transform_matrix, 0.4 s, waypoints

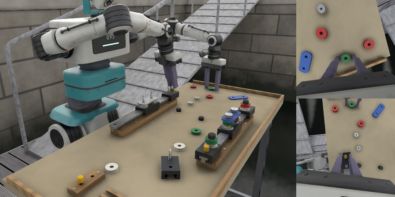R 339 203 96, 7 25 -96, 96 -26 0, 24. L 416 500 14, 0 0 -100, -96 27 0, 56. Base. Camera 930 -832 463, -54 77 -34, 82 58 -1
right matrix: 0.254 0.965 0.065 0.339 0.931 -0.263 0.254 0.203 0.262 -0.004 -0.965 0.096; gripper: 0.024
left matrix: -0.270 -0.963 0.002 0.416 -0.963 0.270 0.002 0.500 -0.003 -0.001 -1.000 0.014; gripper: 0.056
base: 0.000 0.000 0.000

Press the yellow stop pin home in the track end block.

right matrix: 0.254 0.965 0.066 0.340 0.931 -0.263 0.253 0.203 0.262 -0.003 -0.965 0.083
left matrix: -0.270 -0.963 0.001 0.416 -0.963 0.270 0.002 0.500 -0.002 -0.001 -1.000 0.014
